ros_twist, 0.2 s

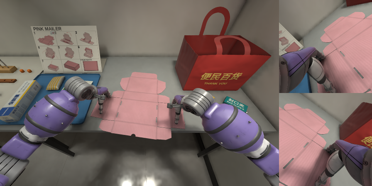R 475 -186 779, -9 1 -100, 99 -14 -9, 96, tips 15 -12 123, 21 106 124, 4 106 125, -13 107 122. L 530 188 780, -9 1 -100, -99 14 9, 96, tips 15 12 123, 21 -103 125, 4 -105 126, -12 -107 122. Base. Head 0 49. Camera 178 0 1264, 66 0 -75, 0 -100 0

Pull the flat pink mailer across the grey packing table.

right_twist: {linear: {x: -0.036, y: -0.011, z: 0.001}, angular: {x: 0.00, y: 0.02, z: 0.16}}
right_gripper: {position: 0.096}
right_thumb: {thumb_x: 0.000, thumb_y: 0.000, thumb_z: 0.000}
right_index: {index_x: 0.000, index_y: 0.000, index_z: 0.000}
right_middle: {middle_x: 0.000, middle_y: 0.000, middle_z: 0.000}
right_ring: {ring_x: 0.000, ring_y: 0.000, ring_z: 0.000}
left_twist: {linear: {x: -0.096, y: 0.001, z: -0.001}, angular: {x: 0.02, y: 0.00, z: 0.15}}
left_gripper: {position: 0.096}
left_thumb: {thumb_x: 0.000, thumb_y: 0.000, thumb_z: 0.000}
left_index: {index_x: -0.001, index_y: -0.007, index_z: 0.002}
left_middle: {middle_x: 0.000, middle_y: 0.000, middle_z: 0.000}
left_ring: {ring_x: 0.000, ring_y: 0.000, ring_z: 0.000}
cmd_vel: {linear: {x: 0.000, y: 0.000}, angular: {z: 0.00}}
head: {pan: 0.00, tilt: 0.00}
